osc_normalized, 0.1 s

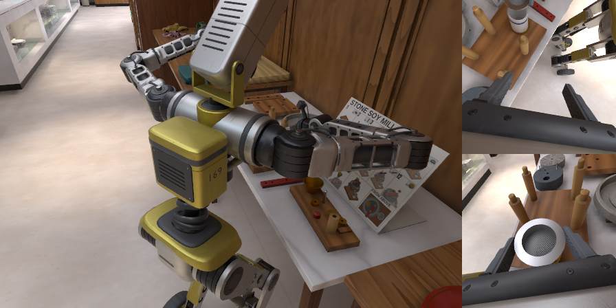R 419 18 141, 22 81 -55, 96 -27 0, 81. L 378 292 263, -12 -48 -87, -97 25 0, 87. Base. Camera -486 -469 697, 66 53 -54, 63 -78 1

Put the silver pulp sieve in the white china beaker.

[0.004, 0.014, -0.003, 0.004, -0.013, 0.003, -0.28, 0.000, 0.000, 0.000, 0.000, 0.000, 0.000, -0.59, 0.000, 0.000, 0.000]
